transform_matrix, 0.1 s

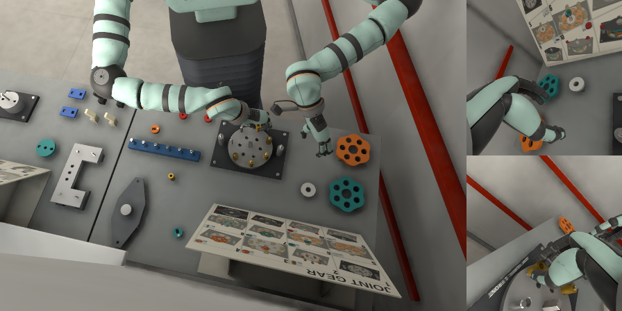R 432 76 56, -4 5 -100, 17 99 4, 9, tips 13 28 104, 21 49 106, 6 49 105. L 538 205 120, 0 0 -100, -87 -50 0, 51, tips 13 -7 105, 20 -71 106, 5 -71 105. Base. Camera 851 -31 924, -36 2 -93, 14 99 -3
right matrix: -0.985 0.167 -0.042 0.432 0.165 0.985 0.049 0.076 0.049 0.042 -0.998 0.056; gripper: 0.009; thumb: 0.013 0.028 0.104; index: 0.021 0.049 0.106; middle: 0.006 0.049 0.105
left matrix: 0.501 -0.865 0.003 0.538 -0.865 -0.501 -0.002 0.205 0.003 -0.002 -1.000 0.120; gripper: 0.051; thumb: 0.013 -0.007 0.105; index: 0.020 -0.071 0.106; middle: 0.005 -0.071 0.105
base: 0.000 0.000 0.000

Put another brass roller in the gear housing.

right matrix: -0.985 0.167 -0.040 0.432 0.165 0.985 0.049 0.075 0.048 0.041 -0.998 0.048; gripper: 0.000; thumb: 0.014 0.032 0.103; index: 0.020 0.045 0.105; middle: 0.006 0.047 0.104
left matrix: 0.500 -0.866 0.004 0.538 -0.866 -0.500 -0.002 0.205 0.004 -0.002 -1.000 0.120
